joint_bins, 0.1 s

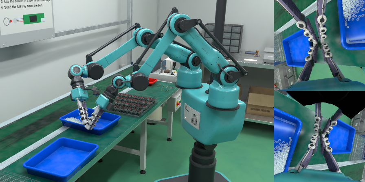R joints -6 65 119 35 90 43, 723 41 104, -6 57 -82, 61 67 42, 8. L joints -12 46 146 -8 56 -35, 706 70 89, 57 0 -82, -62 -66 -42, 14. Torso joints 129. Camera 986 1463 726, -33 -89 -31, -94 34 2

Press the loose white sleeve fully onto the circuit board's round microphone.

128 128 128 128 128 128 14 128 128 128 128 128 128 17 128
